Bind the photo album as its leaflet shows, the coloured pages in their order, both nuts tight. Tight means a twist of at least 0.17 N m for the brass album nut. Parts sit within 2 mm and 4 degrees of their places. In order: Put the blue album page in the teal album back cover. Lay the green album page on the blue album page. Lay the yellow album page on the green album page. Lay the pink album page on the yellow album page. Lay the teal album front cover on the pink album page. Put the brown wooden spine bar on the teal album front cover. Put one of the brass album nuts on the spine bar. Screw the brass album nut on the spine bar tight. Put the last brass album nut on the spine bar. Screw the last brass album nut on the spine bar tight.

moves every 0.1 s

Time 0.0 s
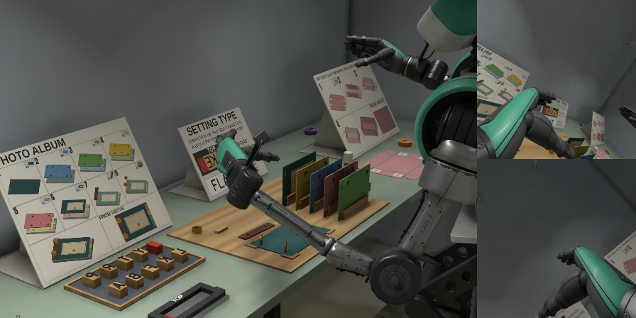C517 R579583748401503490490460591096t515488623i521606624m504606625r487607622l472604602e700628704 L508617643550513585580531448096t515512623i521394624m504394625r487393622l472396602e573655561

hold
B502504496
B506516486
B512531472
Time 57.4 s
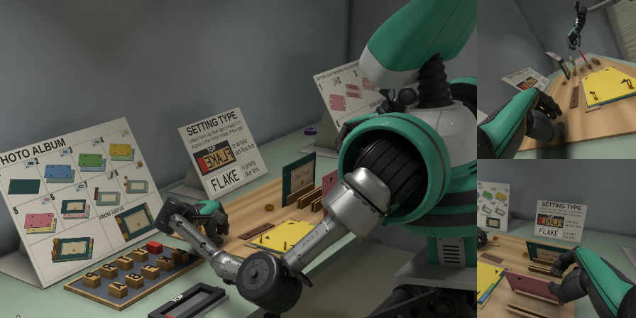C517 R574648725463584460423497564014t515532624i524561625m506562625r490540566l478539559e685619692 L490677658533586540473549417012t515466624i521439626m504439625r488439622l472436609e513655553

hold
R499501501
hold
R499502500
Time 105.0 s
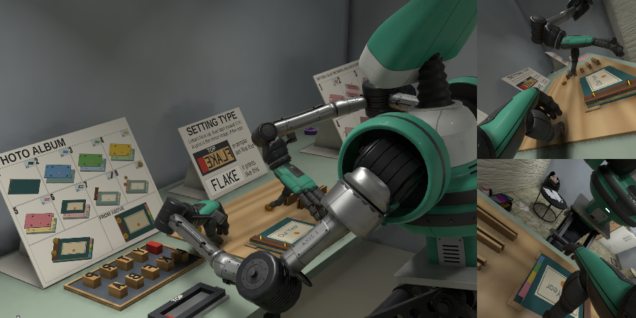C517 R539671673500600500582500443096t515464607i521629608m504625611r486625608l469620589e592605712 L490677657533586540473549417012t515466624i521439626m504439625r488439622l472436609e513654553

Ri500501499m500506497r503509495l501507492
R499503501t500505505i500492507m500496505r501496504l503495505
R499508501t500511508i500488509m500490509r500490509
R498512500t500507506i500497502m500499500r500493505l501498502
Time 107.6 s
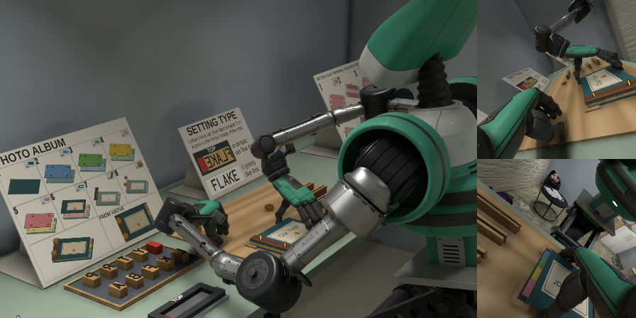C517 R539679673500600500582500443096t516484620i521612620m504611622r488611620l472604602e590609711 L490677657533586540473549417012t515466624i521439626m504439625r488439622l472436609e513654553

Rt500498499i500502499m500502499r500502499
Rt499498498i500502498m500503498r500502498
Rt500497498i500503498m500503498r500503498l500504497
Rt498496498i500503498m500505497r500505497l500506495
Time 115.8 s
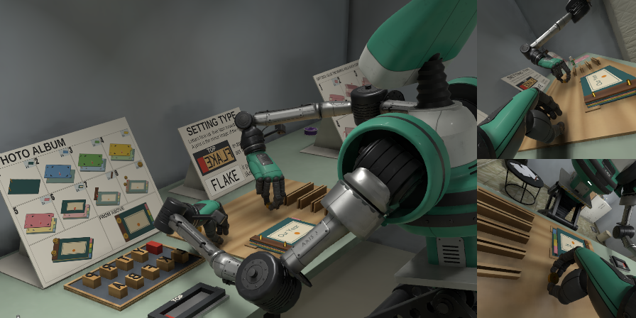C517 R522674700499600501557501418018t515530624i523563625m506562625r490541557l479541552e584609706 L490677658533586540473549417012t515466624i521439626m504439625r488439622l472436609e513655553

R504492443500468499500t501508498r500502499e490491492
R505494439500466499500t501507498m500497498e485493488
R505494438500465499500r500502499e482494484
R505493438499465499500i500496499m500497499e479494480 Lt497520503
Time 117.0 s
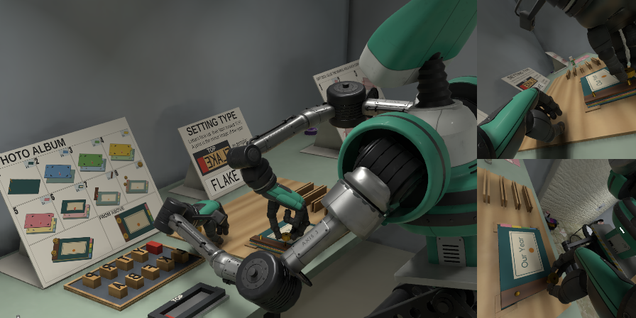C517 R528669642500600501599500517018t515529624i524563625m506562625r490543556l478541551e565604685 L490677657533586540473549417012t515466624i521439626m504439625r488439622l472436609e513654553

R499500501t501505499m500498499r500499501l500500501
Rt501504499i499498499r500499502l500499502
R498501500t501505499r500499502
R497502500t501506498
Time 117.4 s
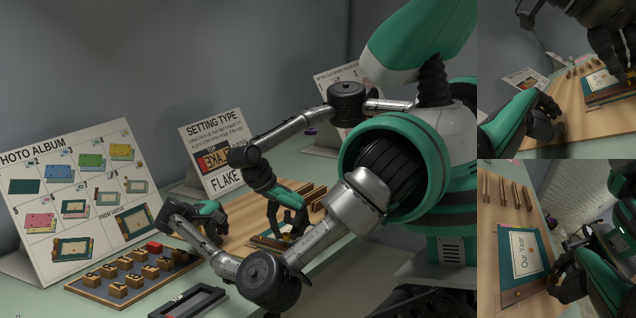C517 R528669642499600500599501517019t515529624i523563625m506562625r490542558l478541552e565604685 L490677657533586540473549417012t515466624i521439626m504439625r488439622l472436609e513654553

R497503500t501507498i500497499m500497499
R498503500t501508498i500496499r500500499l501501500 Lt496520502
R499503500t501510498i499495499m500495498r500501498l501501499
R499504500i499494499
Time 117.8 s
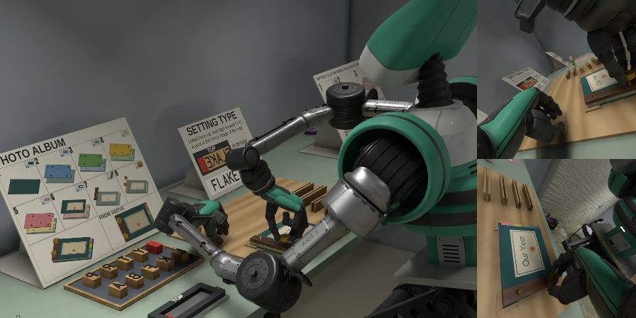C517 R527670642500600500599500517018t515530624i524563625m506562625r490542557l479541552e565604685 L490677657533586540473549417012t515466624i521439626m504439625r488439622l472436609e513654553

R499505501
R499506501t501509498i499495499l500500499
R499505501t501507498i499496499m500496499
Rt501506499m500497499
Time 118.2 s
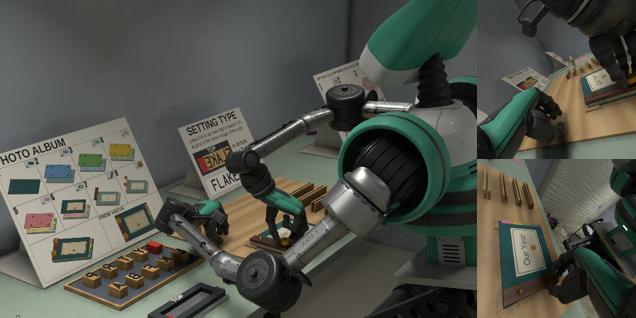C517 R527673642500600500599500517018t515530624i524563625m506562625r490543556l478541551e565605684 L490677657533586540473549417012t515466624i521439626m504439625r488439622l472436609e513654553

Rt501505499i499497499l500500501
Rt501504499m500498499r499499501
Rt501504499i500498499r500499502l500499502
R498500500500505499500t501507498i500496499m500496499
R497500500500514498500t501511497i499494498m500494498l501500500
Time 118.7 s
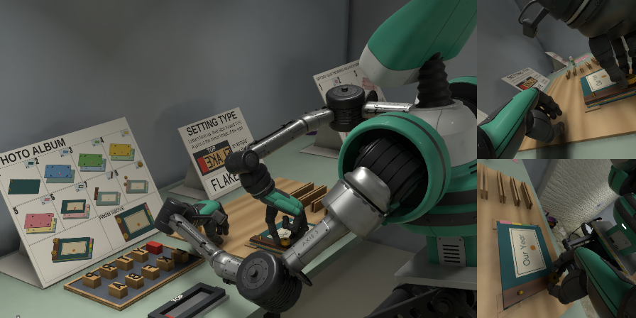C517 R527672642500600500599500512018t515530624i524563625m506563625r490542558l478540553e565606684 L490677657533586540473549417012t515466624i521439626m504439625r488439622l472436609e513654553

R496500501500528498500t501512497i499493498r500501499e506505509
R497500501499543499500m500493497r499501498l500501498e512505520
R498500501499553500500t502510497i499492498m500492497
R499500501500556500500e527505535 Lt497520503
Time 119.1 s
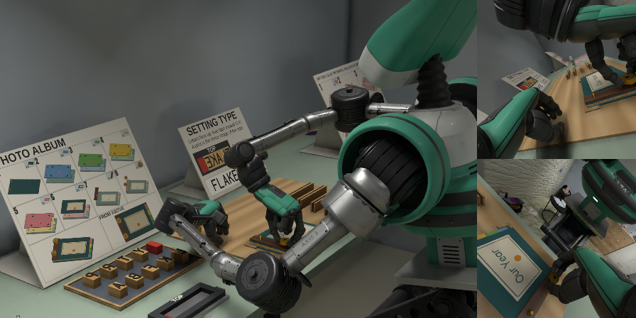C517 R527673642501600500593499462017t515531624i524563625m506563625r490543557l478542551e569608691 L490677657533586540473549417012t515466624i521439626m504439625r488439622l472436609e513655553

R500501501500557500500
R500501501499557501500e537500538
R500501501499557501500t502509498i498493498m500493497
R500501502499557500500i498494498m500495498r500501499e542493533
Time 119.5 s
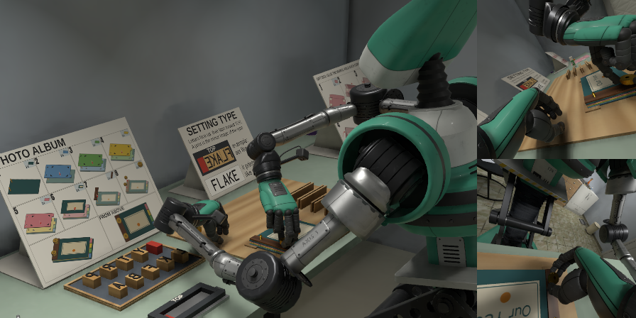C517 R527673642501600500529500404017t515530624i524562625m506562625r490543556l478542551e583608706 L490677657533586540473549417012t515466624i521439626m504439625r488439622l472436609e513654553

R500501501499557500500t502509498
R500501501499557501500i499495498e539480523
R500501501499551501500i499494498e529471515
R501500501499541501500
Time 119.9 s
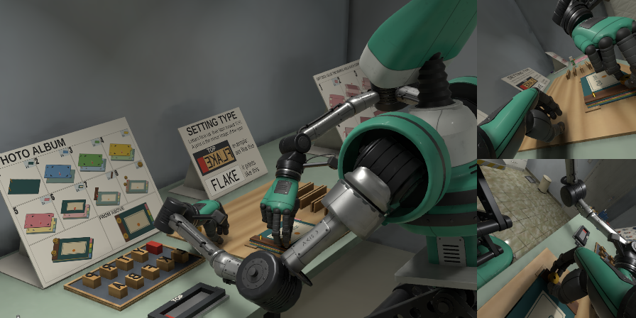C517 R527673642500600499457499410017t515530624i524563625m506562625r490543556l478542551e597601715 L490677657533586540473549417012t515466624i521439626m504439625r488439622l472436609e513654553

R500501500499532500500t502510497i499493498m500494497e506468500
R500501500499529500500t502511497
R501501500500528500500m500494498e497470493
R501500499500528500500
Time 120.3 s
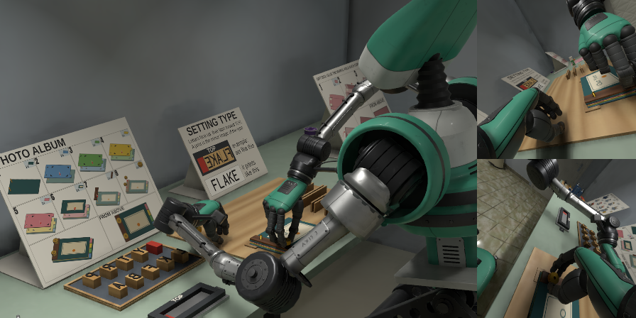C517 R528673642499600500425499434017t515530624i524562625m506562625r490543556l478542551e598588714 L490677657533586540473549417012t515466624i521439626m504439625r488439622l472436609e513655553

R501501499500528500500t502512497m500493498
R500501500499528500500
R500501500500534499500 Lt496520502
R500501500500545499500t503511497e485525495
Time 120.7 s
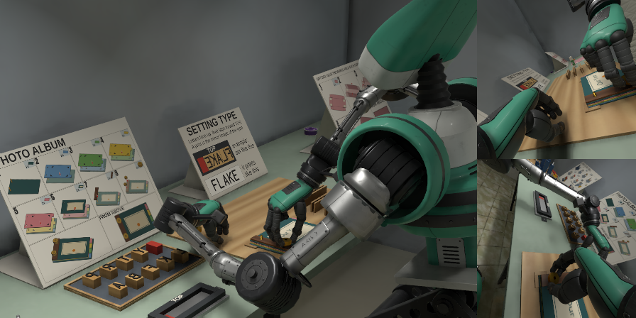C517 R528673642499600500404499473017t515530624i524562625m507562625r490543556l478542551e599593715 L490677657533586540473549417012t515466624i521439626m504439625r488439622l472436609e513655553

R499501500500554500500
R499501500500557501500e461519478
R499501499501557500500t502510497i498494498m499494497
R498501499501557499500e454520465
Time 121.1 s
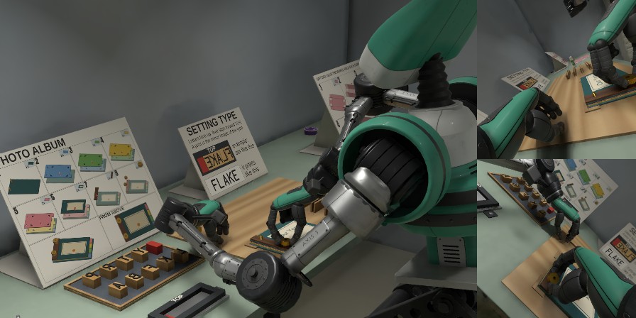C517 R528673642498600500413498549017t516530624i523562625m506562625r490543556l478542551e586601708 L490677657533586540473549417012t515466624i521439626m504439625r488439622l472436609e513654553

R498501499501545499500i499495499m500495498
R499500500501524499500t502512497
R500500500501508499500t503514497i499494499m500494498 Lt496520502
Rt503513497i499494498
